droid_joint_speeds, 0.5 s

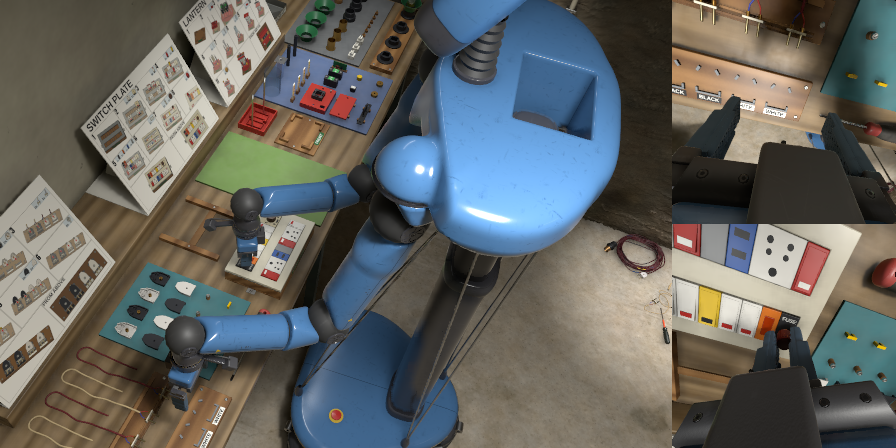R joints -40 16 88 0 -103 -166, 427 76 82, 0 0 -100, -44 90 0, 16. L joints 37 10 104 0 -114 -36, 405 456 127, 0 0 -100, 0 -100 0, 94. Torso joints 762. Base. Camera 84 985 1508, 9 -61 -79, -95 -28 11

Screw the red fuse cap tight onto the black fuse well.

[0.00, 0.00, -0.06, 0.00, 0.06, 0.00, 0.85, 0.00, 0.00, 0.00, 0.00, 0.00, 0.00, 0.00, 0.000, 0.000, 0.000, 0.000]
